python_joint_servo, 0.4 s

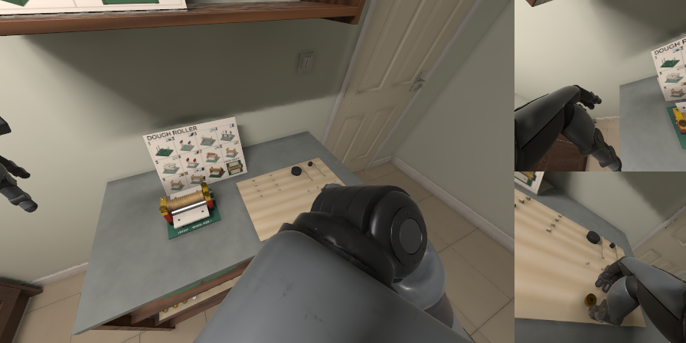R joints -51 3 38 120 30 -47 10, 111 -593 53, 1 0 -100, 62 -79 0, 36, tips 16 21 123, 26 73 124, 6 73 124, -13 40 67. L joints 92 57 -67 92 -107 79 -124, 604 58 431, 0 0 -100, -100 0 0, 96, tips 17 13 122, 29 -106 123, 6 -107 125, -18 -107 121. Torso joints 756. Base. Head -53 47. Camera 98 -63 710, 41 -54 -73, -80 -61 0
right.servo_j([-0.895, 0.060, 0.656, 2.091, 0.515, -0.814, 0.176])
right.gripper.move(0.036)
right.move_thumb(0.016, 0.021, 0.123)
right.move_index(0.026, 0.073, 0.124)
right.move_middle(0.006, 0.073, 0.124)
right.move_ring(-0.013, 0.040, 0.067)
left.servo_j([1.607, 1.002, -1.168, 1.605, -1.873, 1.380, -2.165])
left.gripper.move(0.096)
left.move_thumb(0.017, 0.013, 0.122)
left.move_index(0.029, -0.106, 0.123)
left.move_middle(0.006, -0.107, 0.125)
left.move_ring(-0.018, -0.107, 0.121)
torso.move(0.756)
base.move(0.000, 0.000, 0.000)
head.move(-0.920, 0.820)

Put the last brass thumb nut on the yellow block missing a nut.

right.servo_j([-0.867, 0.046, 0.635, 2.034, 0.478, -0.771, 0.163])
right.gripper.move(0.035)
right.move_ring(-0.013, 0.040, 0.066)
